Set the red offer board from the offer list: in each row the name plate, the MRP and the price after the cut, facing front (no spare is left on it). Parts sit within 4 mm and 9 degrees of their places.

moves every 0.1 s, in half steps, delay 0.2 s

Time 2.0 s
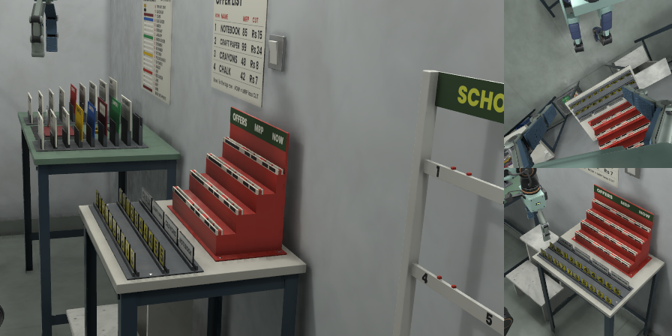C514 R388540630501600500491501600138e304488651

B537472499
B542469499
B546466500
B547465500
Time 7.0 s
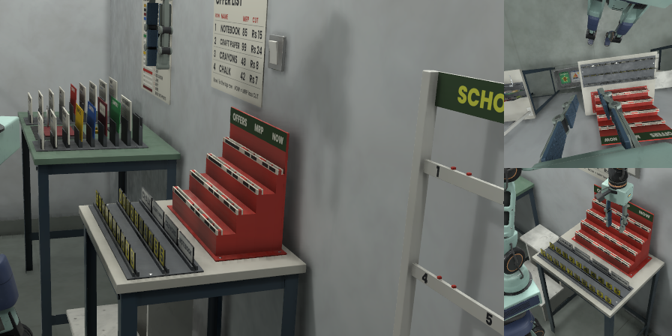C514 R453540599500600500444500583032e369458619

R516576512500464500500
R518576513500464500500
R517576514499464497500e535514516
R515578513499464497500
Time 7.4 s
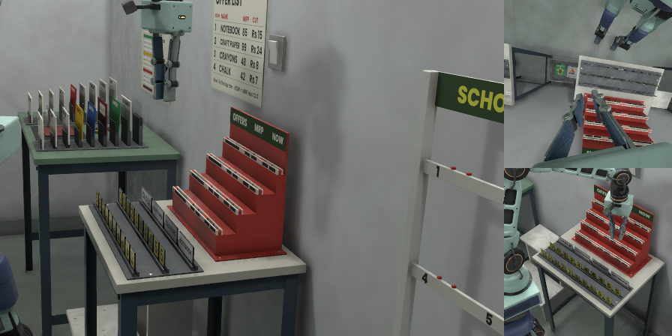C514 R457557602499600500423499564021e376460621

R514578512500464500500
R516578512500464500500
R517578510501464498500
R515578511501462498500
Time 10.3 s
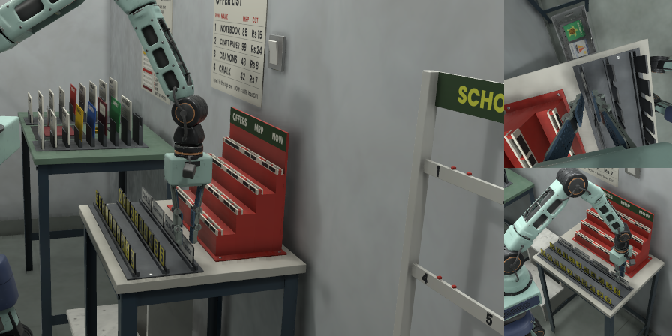C514 R469636612501600499407500463021e420493622

R500500500500500500479
hold
hold
hold
hold
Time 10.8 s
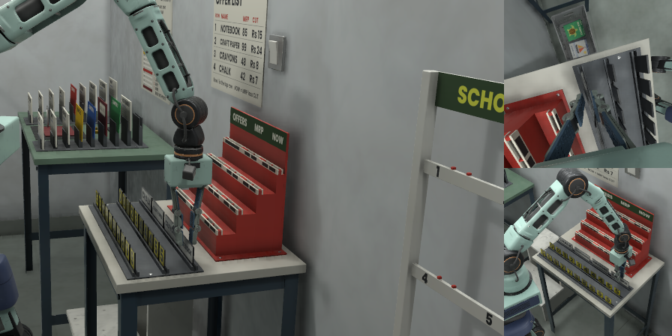C514 R469636612501600499407500463009e420493622

hold
R500498500
R500486500
R500470500
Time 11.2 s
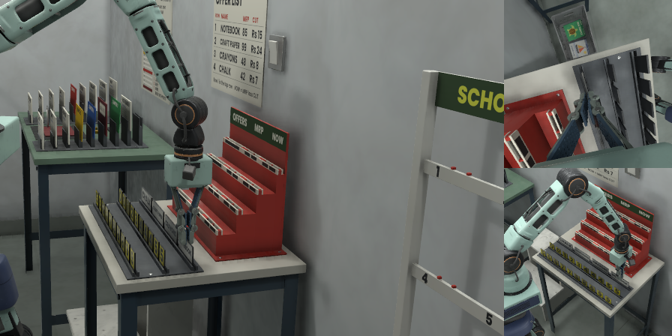C514 R469636612501600499407500463003e420493622

R500450500
R501438503
R502440517500500500500
R506448534e472474528
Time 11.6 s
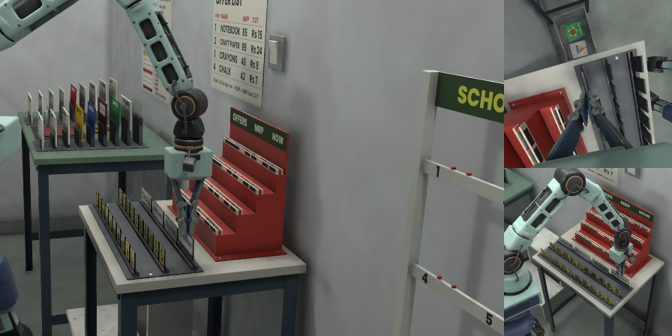C514 R469628612501600499407501463003e415487622

R511450557501500498500e471476539
R512448579502498497500
R515448590501500494500
R518450593502500492500
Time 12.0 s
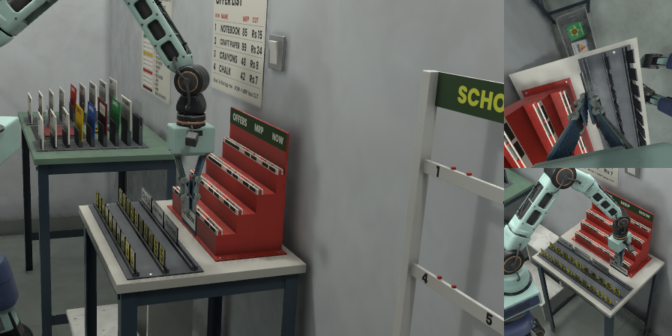C514 R471616622502600500407502463003e408481629

R517452595505500491500
R517452595505500491500
R519454596503500490500
R519456599503500490500
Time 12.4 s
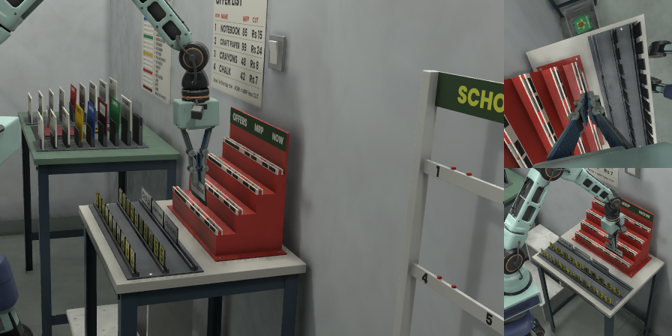C514 R473605642508600502408508463003e401477636

R519458599506500490500e476494537
R520458597506498490500
R522458598503500490500
R524460599502500492500
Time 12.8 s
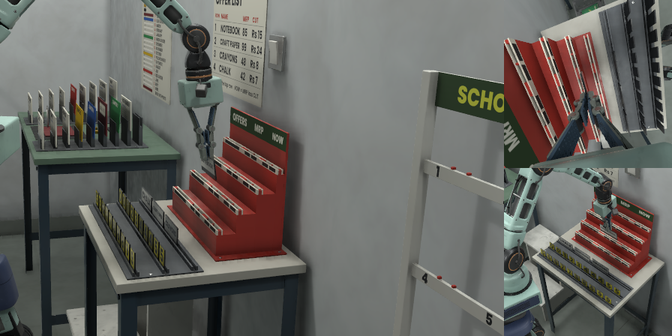C514 R477595664515599505409516463003e396476644

R525464597503500495500
R526466596503500495500
R529470590
R527476580
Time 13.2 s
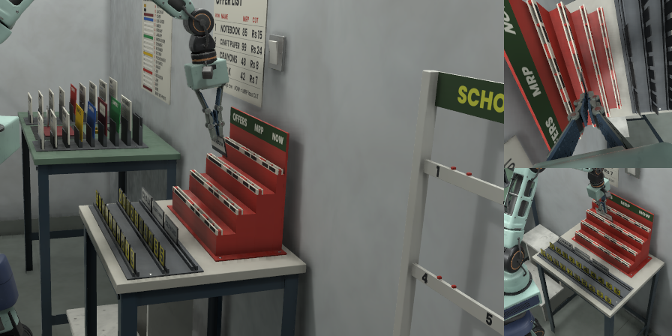C514 R481586686520598507409521463003e395479652

R524486558
R519494534
R513500517
hold
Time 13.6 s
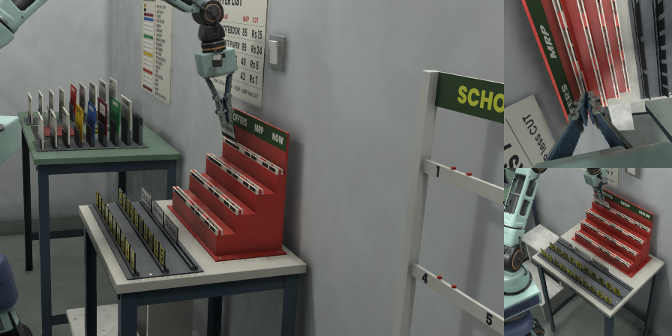C514 R486582701521598507410522463003e398485658

R502500501
hold
hold
hold
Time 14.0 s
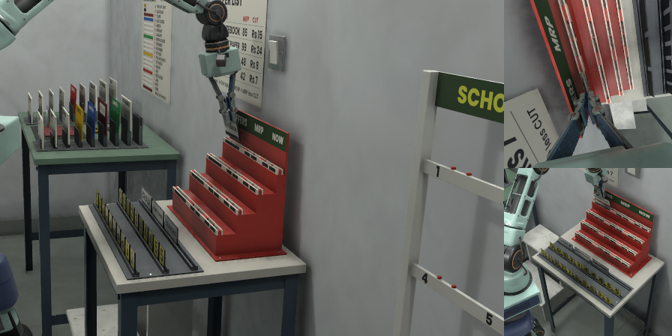C514 R488582703521597507410523463003e399486659

R505506503502498501500
R508510507
R507514504502500501500
R503512502
R502512501
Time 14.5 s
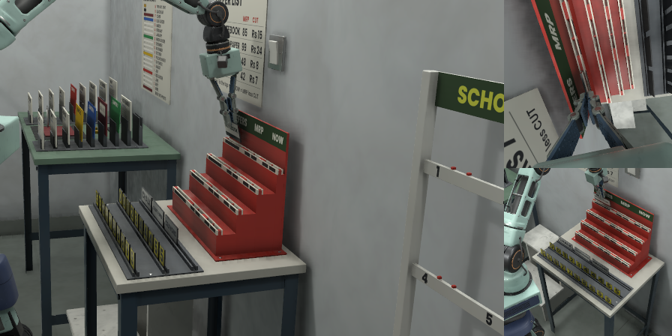C514 R489584704521597508410522463003e400488659

R500514500
R500514500e500506507
R500510500500500500510e499506506
R502504501500500500506e501504503
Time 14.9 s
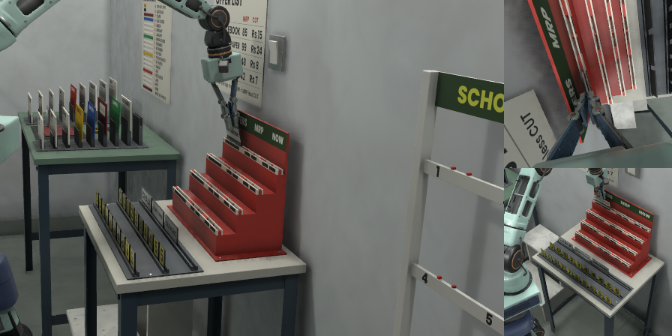C514 R489587704521597509410522463003e401489660

hold
hold
R498498499
R497488498
